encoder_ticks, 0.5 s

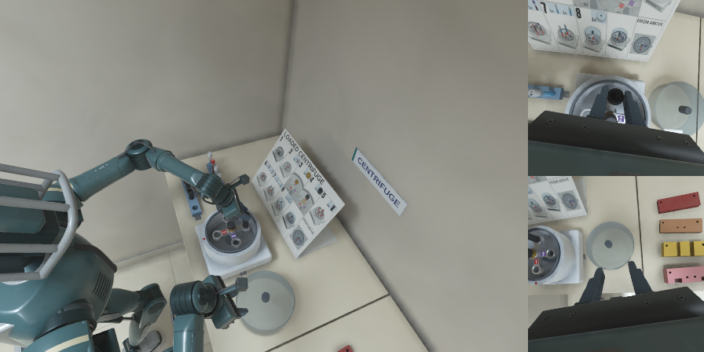R joints 103 71 -78 133 -97 90 62, 409 -263 250, 50 0 -87, -1 -100 0, 43. L joints 92 17 -83 85 -113 80 55, 579 3 196, 48 -12 -87, -25 -97 0, 27. Torso joints 345. Base. Camera 300 -518 1050, 37 55 -75, 85 -52 3
3216,2858,1158,3561,941,3077,2750,43,3098,2237,1104,3015,767,2961,2670,27,345,0,0,2048

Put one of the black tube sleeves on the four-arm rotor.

3216,2857,1158,3561,941,3077,2749,43,3092,2239,1100,3019,762,2956,2673,0,345,0,0,2048
